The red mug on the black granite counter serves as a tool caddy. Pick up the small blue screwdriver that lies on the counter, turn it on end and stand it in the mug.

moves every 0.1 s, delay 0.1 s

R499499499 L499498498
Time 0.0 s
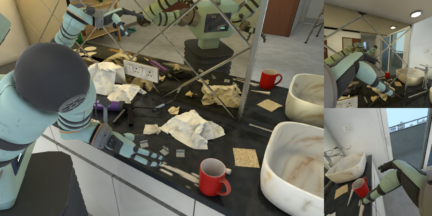C533 R491607362574551545551502414081t513490603i518589604m503590605e463534318 L474553467585549480456542420080t513510603i518411604m503411605e384584501

Lm500501500
Li498500500m500516499
Li496500500m500537488
Li496500500m501547468
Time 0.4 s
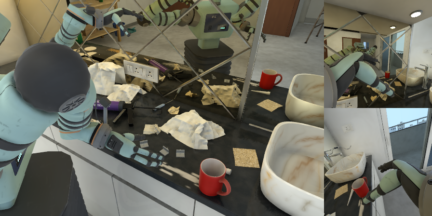C533 R491607362574551545551502414081t513490603i518589604m503590605e463534318 L474553467585549479456542420080t513510603i517411604m503420605e384584501

Li497500500m502536463
Lm501517472
hold
Lm500502494
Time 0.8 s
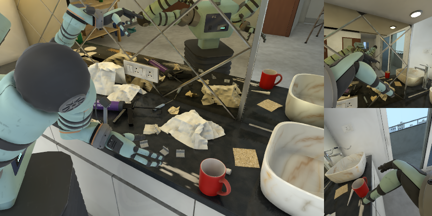C533 R491607362574551545551502414081t513490603i518589604m503590605e463534318 L474553467585549479456542420061t513510603i513411604m505463568e384584501

Lm500500496
L500501499501501501500t500494501i500505501
L503504500503502502500t500491500i499510498
L508511502507504503500t500488495i500512494
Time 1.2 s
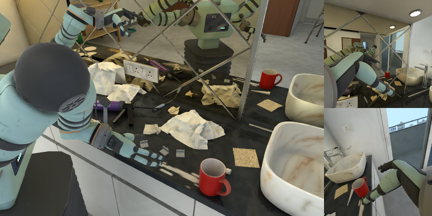C533 R491607362574551545551502414081t513490603i518589604m503590605e463534318 L474554467584550479455542421056t513508604i513414605m505463563e384585501

L514518504510506506500t500487488i500513486
L517524505513507507500t500489487i500511488
L518527506514508507500t500489491i500510493
R499498498 L517529505515509508500t501489496i501510499
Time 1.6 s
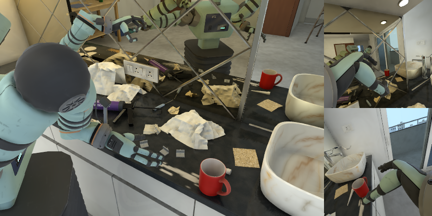C533 R491607362574551545551502414081t513490603i518589604m503590605e463534318 L481564469577561481444550434032t513492593i513432592m505463563e386590501

R499498498 L516530504515509508500t501490498i501505500
L515530503514509507500t501495499i501505500
L514530502514510507500
L513530502514510507500e504513498
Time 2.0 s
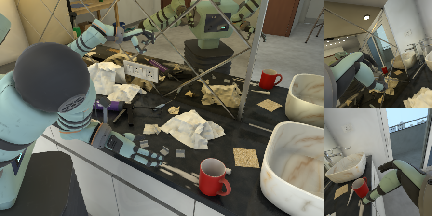C533 R491607362574551545551502414081t513490603i518589604m503590605e463534317 L488578472567573486430555455018t514482590i514439592m505463563e387597500

L511531502514510508500i500501500e504512498
L510531502514511509500
L508531502513511509500t500499500
L506531504512510510500i500502499
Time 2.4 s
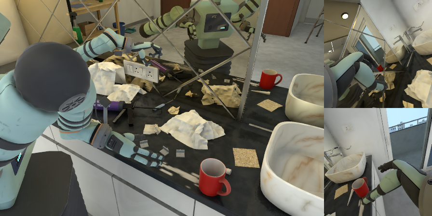C533 R491607362574551545551502414081t513490603i518589604m503590605e463534318 L493593473555583492418553479017t514482590i514441592m505463563e389601500

L505532507511510511500t500496499i501506498m501500498
L504532510510510512500t500499500i499500500m501500500
L502532512510510513500i500498501
L501533514509510513500m500500501
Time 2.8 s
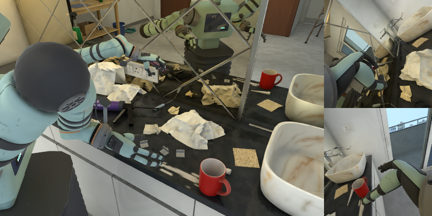C533 R491607362574551545551502414081t513490603i518589604m503590605e463534318 L495609478540592499408540500014t514480590i514443591m506463562e390601499

L500534516509511512500
L499535516509512511500
L498536515509513511500e510513496
L498538513508514510500
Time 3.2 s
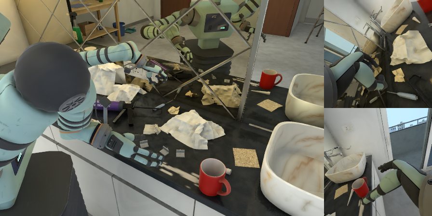C533 R491607362574551545551502414081t513490603i518589604m503590605e463534318 L495625485523597506405521521015t514480590i514441592m505463562e392603499

L497539512507515509500
L496537510507515508500
L496535506506515507500
L496527504504512505500
